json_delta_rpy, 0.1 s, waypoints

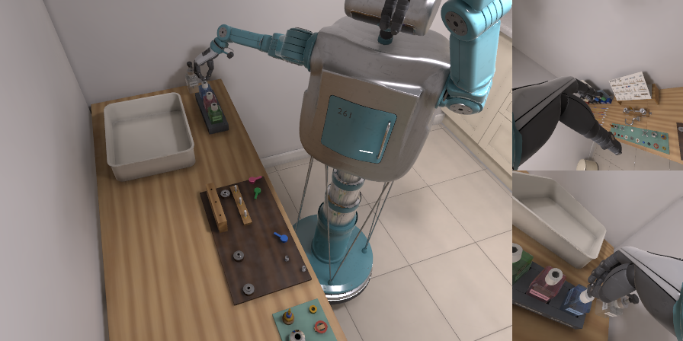R -138 -744 159, 5 -5 -100, 63 -77 7, 3, tips 15 35 124, 24 52 125, 6 54 125. L 415 60 867, 19 0 -98, -98 0 -19, 96, tips 15 12 123, 21 -106 124, 4 -106 125. Base. Camera 1007 134 1133, -59 -31 -75, -47 88 0

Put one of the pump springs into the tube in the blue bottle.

{"right": {"position": {"x": -13.7, "y": -9.3, "z": -5.5}, "rotation": {"roll": -0.2, "pitch": 0.5, "yaw": -2.1}, "grip": 0.00, "thumb": {"thumb_x": 0.0, "thumb_y": 8.5, "thumb_z": -3.2}, "index": {"index_x": -0.8, "index_y": -3.0, "index_z": -1.1}, "middle": {"middle_x": -0.7, "middle_y": -5.0, "middle_z": -1.7}}, "left": {"position": {"x": -0.1, "y": 0.3, "z": -0.3}, "rotation": {"roll": 0.3, "pitch": 0.6, "yaw": 0.0}}, "base": {"forward": 0.6, "left": 0.1, "turn_left": 0.0}}
